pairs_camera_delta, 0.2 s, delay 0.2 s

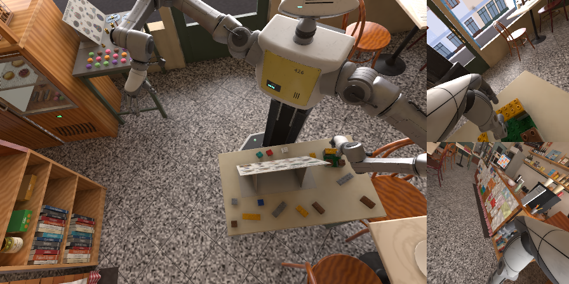R -281 -164 924, 11 46 88, -57 75 -32, 104, tips 9 -10 133, 25 112 135, 6 113 135, -11 113 131. L 688 40 1244, 11 45 88, -3 89 -45, 13, tips 16 -30 122, 18 -72 124, 7 -47 80, -11 -43 71. Base. Camera 1268, -11 -45 -88

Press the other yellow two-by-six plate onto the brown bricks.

R: position x=+0 y=+0 z=+0 middle middle_x=+0 middle_y=+0 middle_z=+0 | L: position x=-7 y=-26 z=-52 grip=-1 thumb thumb_x=+0 thumb_y=+0 thumb_z=+0 index index_x=+0 index_y=+0 index_z=+0 middle middle_x=+0 middle_y=+0 middle_z=+0 ring ring_x=+0 ring_y=+0 ring_z=+0 | base forward=+0 left=+0 turn_left=+0.0
